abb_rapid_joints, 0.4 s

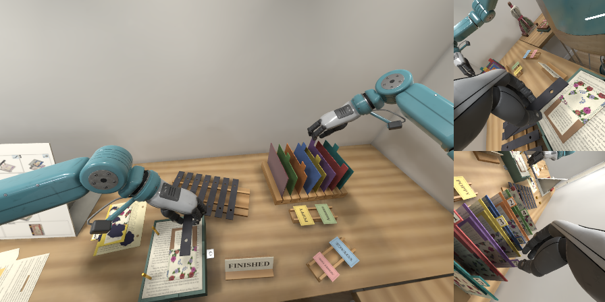R joints 76 59 -55 68 108 -80 -93, 566 -394 190, 35 -2 -94, -1 100 -2, 13, tips 15 33 125, 21 61 125, 4 61 125. L joints 75 47 -77 126 88 -59 -22, 345 67 135, 1 -3 -100, 10 99 -3, 20, tips 16 -28 125, 21 -64 126, 4 -64 125. Torso joints 292. Base. Head -7 44. Camera 156 -10 551, 72 -9 -69, -13 -99 0
T_ROB_R: MoveAbsJ [75.6,59.2,-54.6,68.3,108.5,-80.3,-93.3], vmax, fine, tool0;
T_ROB_R: g_MoveTo 13.1;
T_ROB_R: Set_thumb [15.2,32.6,124.6];
T_ROB_R: Set_index [21.0,60.7,125.4];
T_ROB_R: Set_middle [4.2,60.6,125.2];
T_ROB_L: MoveAbsJ [74.7,46.7,-77.0,126.5,87.8,-59.0,-21.8], vmax, fine, tool0;
T_ROB_L: g_MoveTo 20.3;
T_ROB_L: Set_thumb [15.9,-28.5,124.8];
T_ROB_L: Set_index [20.7,-63.8,125.9];
T_ROB_L: Set_middle [4.1,-63.7,125.5];
Set_torso [291.6];
Set_base [0.0,0.0,0.0];
Set_head [-7.2,43.7];

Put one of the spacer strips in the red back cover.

T_ROB_R: MoveAbsJ [75.7,59.1,-54.6,68.2,108.4,-80.3,-93.4], vmax, fine, tool0;
T_ROB_R: Set_thumb [15.3,32.7,124.6];
T_ROB_R: Set_index [20.8,60.9,125.7];
T_ROB_R: Set_middle [4.2,60.1,125.3];
T_ROB_L: MoveAbsJ [70.8,70.2,-72.7,140.5,94.0,-56.2,-26.8], vmax, fine, tool0;
T_ROB_L: g_MoveTo 5.4;
T_ROB_L: Set_thumb [16.7,-35.0,123.6];
T_ROB_L: Set_index [21.2,-59.9,124.8];
T_ROB_L: Set_middle [4.2,-62.4,125.1];
Set_base [0.1,0.0,0.0];
